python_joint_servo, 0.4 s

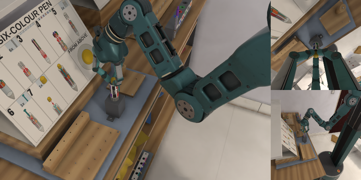R joints 19 19 113 28 -100 148, 487 -89 169, 0 0 -100, -90 -44 0, 12, tips 0 -13 152, 11 6 152, -15 8 152. Torso joints 708. Base. Camera 146 419 760, 32 -61 -73, -89 -46 0
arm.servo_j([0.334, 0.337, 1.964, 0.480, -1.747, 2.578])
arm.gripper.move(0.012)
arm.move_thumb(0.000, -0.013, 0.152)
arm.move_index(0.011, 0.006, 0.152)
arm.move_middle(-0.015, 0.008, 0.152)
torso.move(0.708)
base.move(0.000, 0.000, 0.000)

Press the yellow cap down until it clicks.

arm.servo_j([0.335, 0.338, 1.964, 0.480, -1.748, 2.578])
arm.gripper.move(0.028)
arm.move_thumb(0.000, -0.024, 0.152)
arm.move_index(0.021, 0.012, 0.152)
arm.move_middle(-0.023, 0.013, 0.152)
